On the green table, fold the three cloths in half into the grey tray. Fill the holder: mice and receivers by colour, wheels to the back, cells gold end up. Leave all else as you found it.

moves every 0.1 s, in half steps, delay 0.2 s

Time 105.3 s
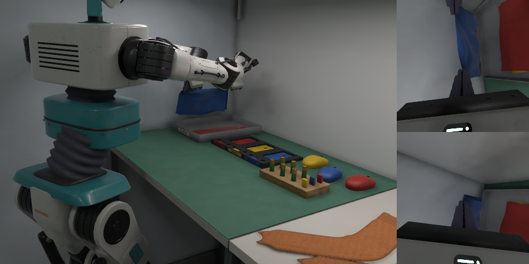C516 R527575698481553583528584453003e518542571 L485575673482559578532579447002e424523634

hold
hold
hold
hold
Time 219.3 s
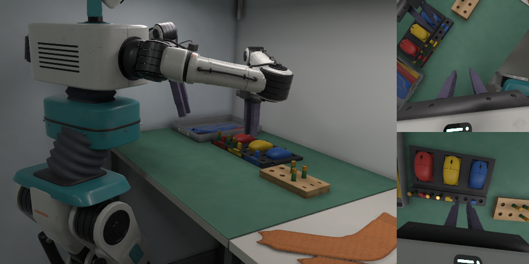C516 R545597581501600500551500414022e547539506 L488577571525597493475499403039e427536632

R538500438500500500505
R540500438
R540500440
R538500438
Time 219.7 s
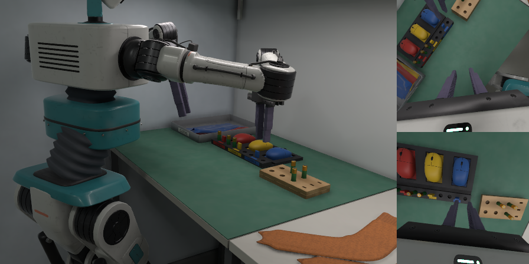C516 R554597567501600500551500414027e545536493 L488577571525597493475499403039e427536632

R538500438
R538502438
R538504438
R538510440
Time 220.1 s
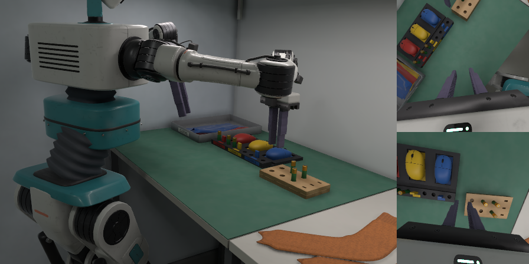C516 R562597553501600500551500414027e541532481 L488577571525597493475499403039e427536632

R535520445
R525530460
R513536478
R505534493
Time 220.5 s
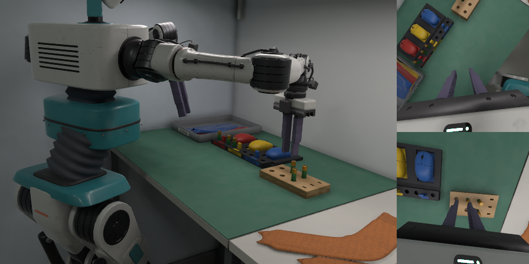C516 R570599540500600500551500414027e537528472 L488577571525597493475499403039e427536632

R502526498
R500514500
hold
hold
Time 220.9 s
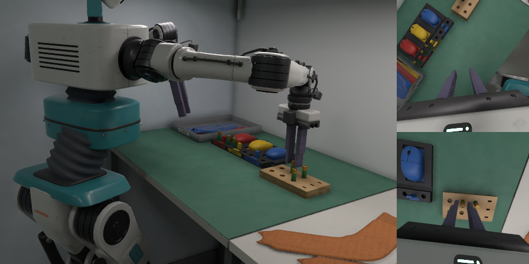C516 R572606537500600500551500414027e537528471 L488577571525597493475500403039e427536632

R500500500500500500497
hold
hold
R500500500500500500497
R498500500500500500497
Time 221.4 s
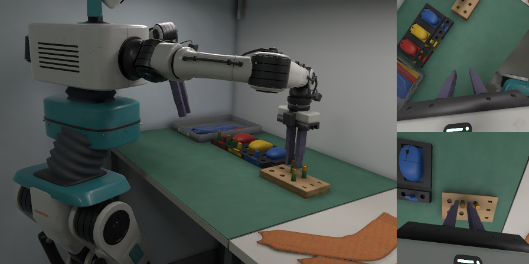C516 R572607537501600500551499414024e537528471 L488577571525597493475500403039e427536632

R498500500500500500497
R500500500
R500500500500500500497
hold
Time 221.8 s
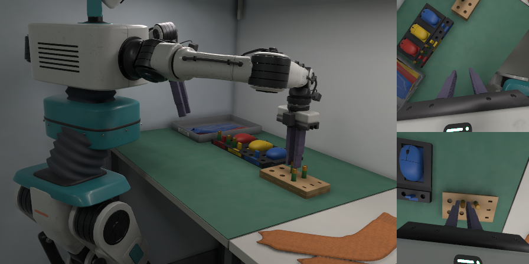C516 R572607537501600500551499414020e537528471 L488577571525597493475500403039e427536631

R500500500500500500497
hold
R500500500500500500497
hold
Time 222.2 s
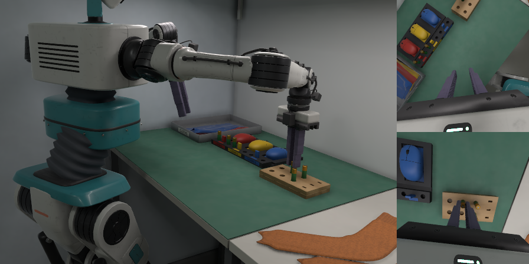C516 R572607537501600500551499414014e537528471 L488577571525597493475500403039e427536631

R500500500500500500497
hold
R500500500500500500497
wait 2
R500494500
R500490500
R500484500
R500478502
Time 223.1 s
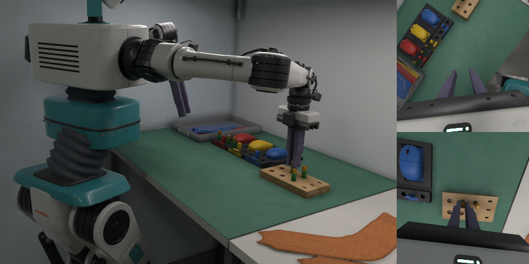C516 R572607537501600500551499414013e537528471 L488577571525597493475500403039e427536632

R495470507
R490462517
R480464533
R470470548
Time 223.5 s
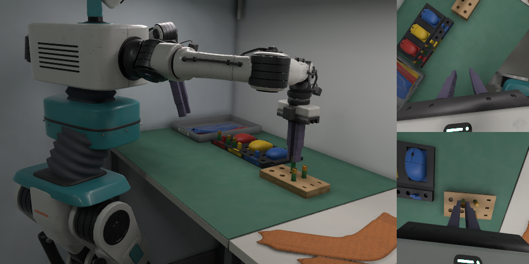C516 R571602538501600500551500414013e536527471 L488577571525597493475500403039e427536632

R465482557
R462494560
R462500560
R464500559e518512546
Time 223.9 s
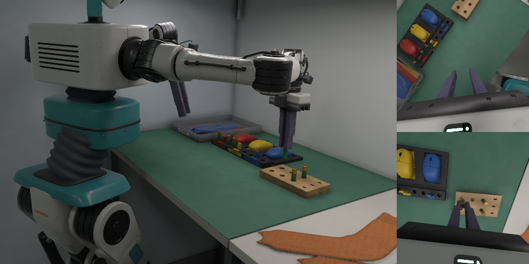C516 R566595547501600500551499414013e540530477 L488577571525597493475500403039e427536631

R464500559e517510550
R464500559e513518553
R461504558e511520555
R461504558e510518557
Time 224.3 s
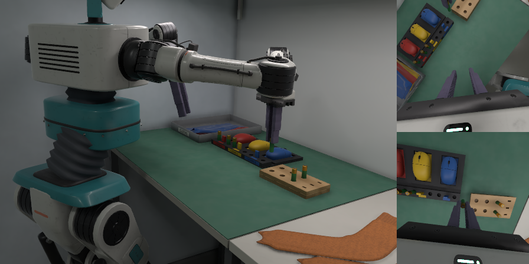C516 R557595561501600500551499414013e544534487 L488577571525597493475500403039e427536631

R464502559e508518559
R464502561e506512558
R463510557
R465514555
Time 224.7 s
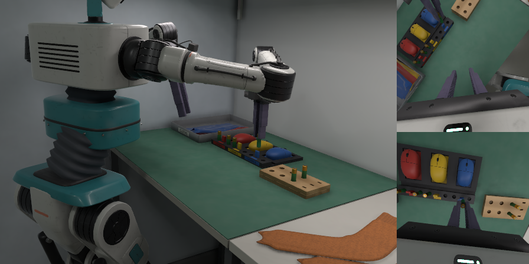C516 R549596574501600499551499414013e546538500 L488577571525597493475500403039e427536631

R474522544
R482528531
R490530515
R497524505
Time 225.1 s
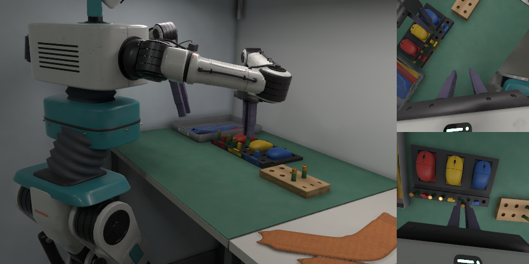C516 R542599586501600499551499414013e546541512 L488577571525597493475500403039e427536631

R500514500
hold
hold
hold
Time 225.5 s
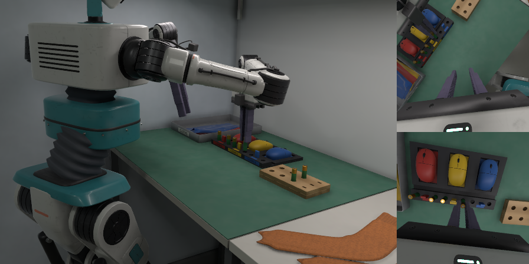C516 R541604588501600500551499414013e546544514 L488577571525597493475500403039e427536631

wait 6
R498500500
R498504498
R498506498
R500506500
R500506500
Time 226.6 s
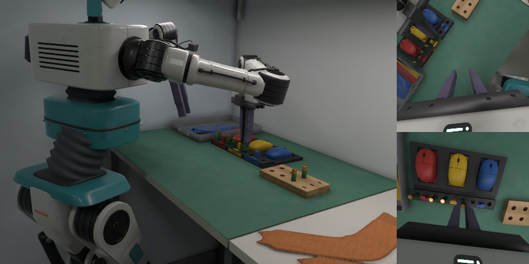C516 R541604588501600500551499414013e546544513 L488577571525597493475500403039e427536632

R500506500
R500506500
R500506500
R500508500
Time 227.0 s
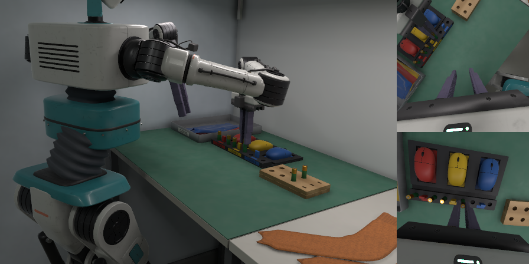C516 R541606588501600500551499414013e546544513 L488577571525597493475500403039e427536632

R500506500
R500506500
R500506500
R500506500
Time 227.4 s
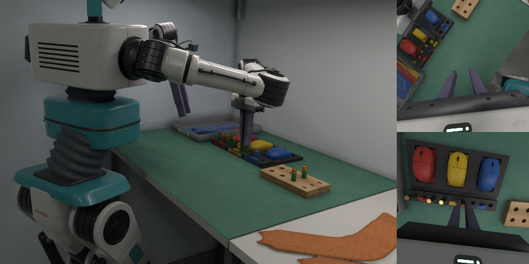C516 R541607588501600500551499414013e546545513 L488577571525597493475500403039e427536632

R500506500
hold
R500502500
hold
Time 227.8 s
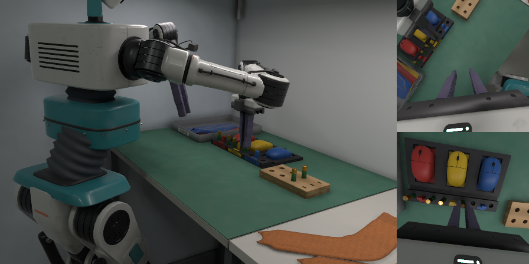C516 R541609588501600500551499414013e546545513 L488577571525597493475500403039e427536632

hold
R500500500500500500509
hold
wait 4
R500494500
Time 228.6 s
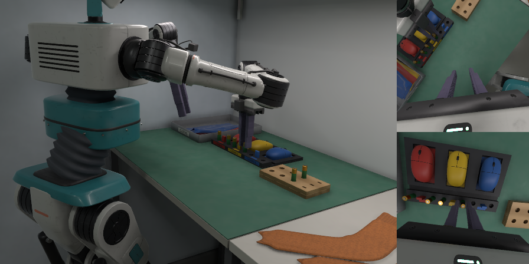C516 R541609588501600500551499414022e546545513 L488577571525597493475500403039e427536632

R500482500
R501466496
R504454487
R512456472
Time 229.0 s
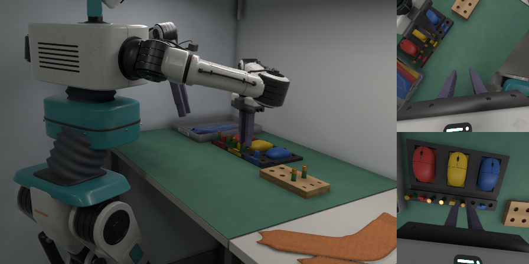C516 R541606588501600500551500414022e546545513 L488577571525597493475500403039e427536632

R524466450
R530480435
R531492429
R531498431
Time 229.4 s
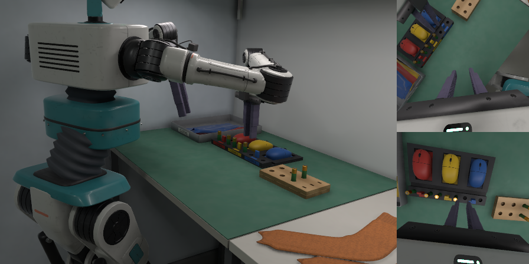C516 R544598581501600500551500414022e546541507 L488577571525597493475499403039e427536632

R529500431
R531500429498500500503
R531500429
R531500429500500500504
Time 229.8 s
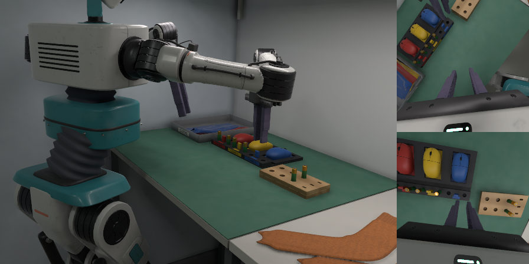C516 R550597566501600500551500414022e544536491 L488577571525597493475499403039e427536632

R531500431
R531500431
R531500429
R531502429
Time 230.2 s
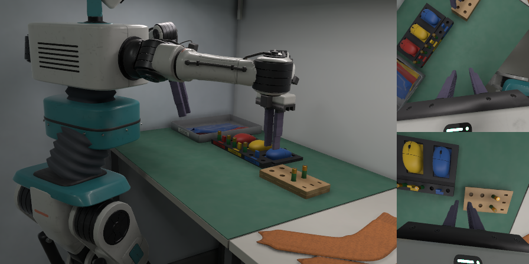C516 R558597548501600500551500414026e539530477 L488577571525597493475499403039e427536632

R531502429
R531506431
R531514433e473484465
R525524444
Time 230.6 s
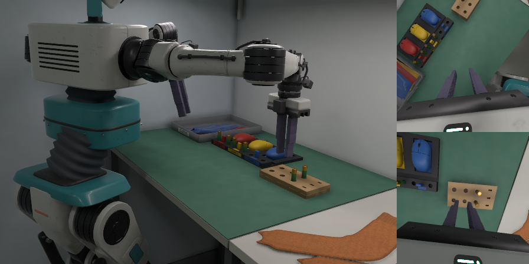C516 R564597532501600500551500414026e533523466 L488577571525597493475499403039e427536632

R516534466
R508538483
R503532494
R500520500
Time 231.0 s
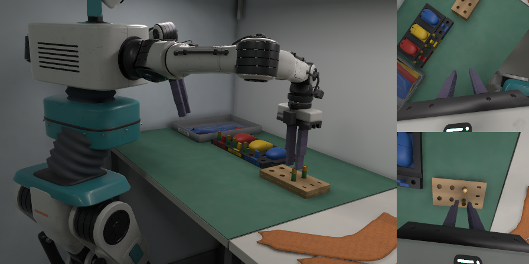C516 R568602522500600500551500414026e528520460 L488577571525597493475500403039e427536632

hold
hold
hold
R500500498500500500497
hold
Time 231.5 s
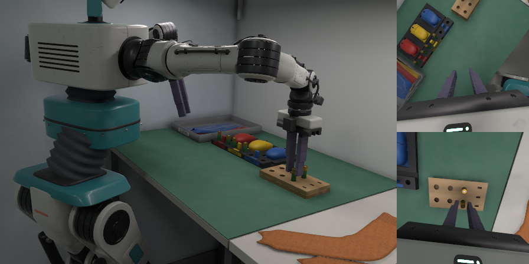C516 R569607522501600500551499414026e529521461 L488577571525597493475500403039e427536632

hold
hold
hold
R500500500500500500496
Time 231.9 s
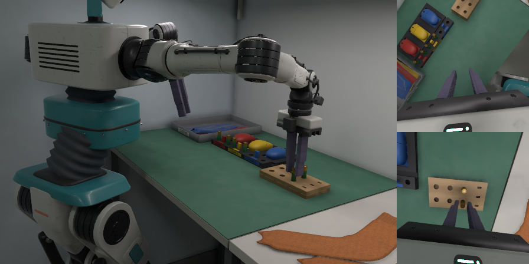C516 R569607521501600500551499414024e528520461 L488577571525597493475500403039e427536632

hold
R500500500500500500497
hold
R500500500500500500497
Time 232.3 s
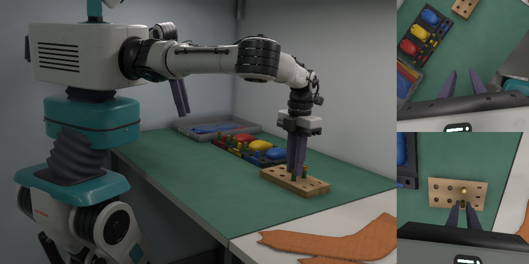C516 R569607521501600500551499414019e528520461 L488577571525597493475500403039e427536632

hold
R500500500500500500497
hold
R500500500500500500497
hold
R500500500500500500497
hold
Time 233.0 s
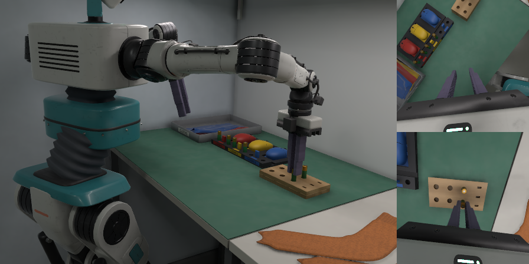C516 R569607521501600500551499414013e528520461 L488577571525597493475500403039e427536632

hold
R500496500
R500490500
R500482500
R498478502
R495470511
R493462521
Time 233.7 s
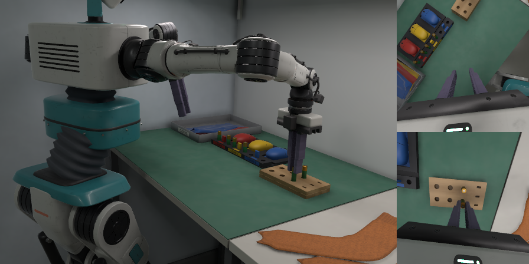C516 R569606521501600500551499414013e528520460 L488577571525597493475500403039e427536632

R485462540
R477472556
R472484564
R471494569
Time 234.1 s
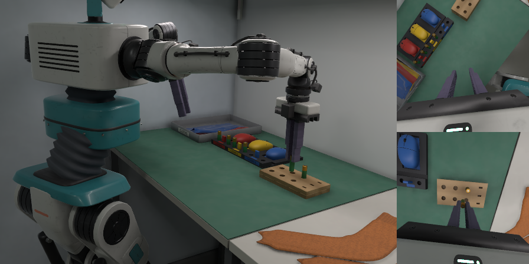C516 R567597526501600500551500414013e529521462 L488577571525597493475500403039e427536632

R471500569
R473500568
R473500568500500502500
R473502568
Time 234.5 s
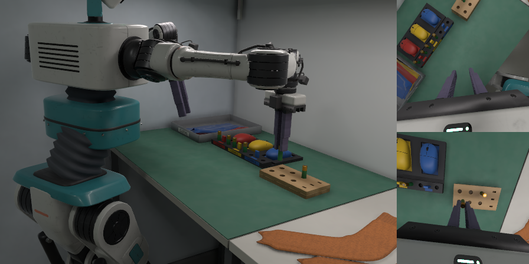C516 R561595541501600500551499414013e536527470 L488577571525597493475500403039e427536631

R471502569
R471502567
R473502566
R473504568
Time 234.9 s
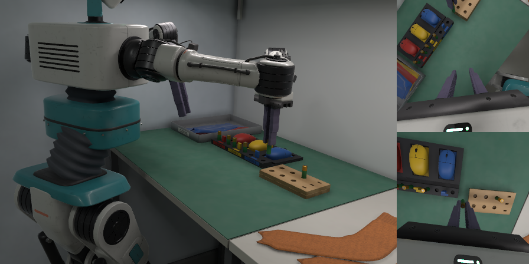C516 R555595557500600499551500414013e542533483 L488577571525597493475500403039e427536631

R471508569e511518567
R472514564e508514561
R479522551
R486530534
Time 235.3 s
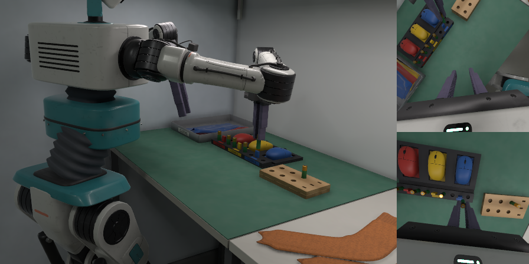C516 R549597572500600499551499414013e546538498 L488577571525597493475500403039e427536631

R492530517
R497524506
R500514500
hold
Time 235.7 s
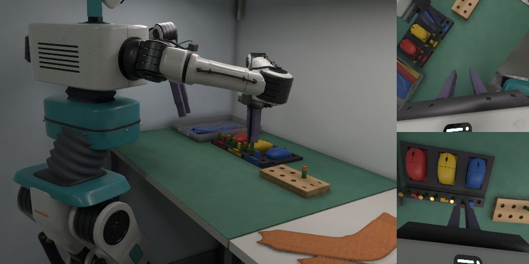C516 R545602580500600499551499414013e546542506 L488577571525597493475500403039e427536631

hold
hold
hold
hold
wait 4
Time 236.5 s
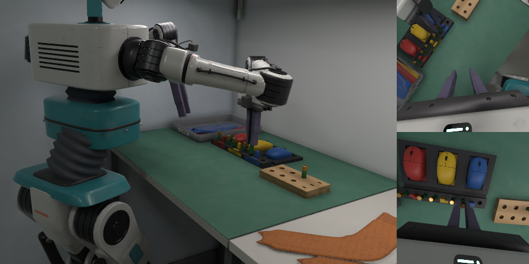C516 R545604580500600500551500414013e546542505 L488577571525597493475500403039e427536631

hold
R500504500
R500506500
R500506500
R500506500
R500508500
R500508500
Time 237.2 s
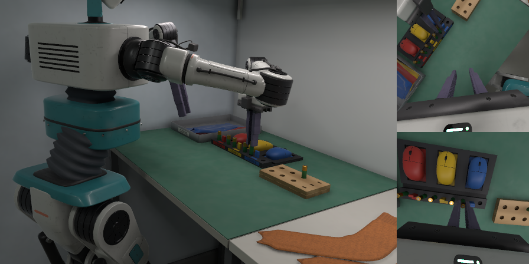C516 R546605580500600500551500414013e546543505 L488577571525597493475500403039e427536631

R498506500
R498506500
R500506500
R500506500
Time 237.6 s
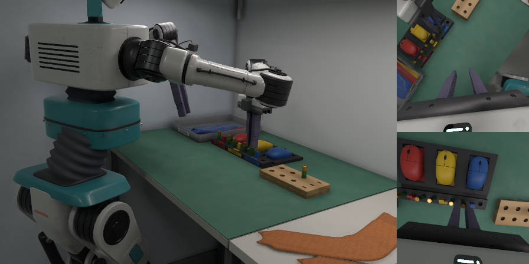C516 R545607580500600500551500414013e546543505 L488577571525597493475500403039e427536631

R500506500
R500506500
R500506500
R500504500
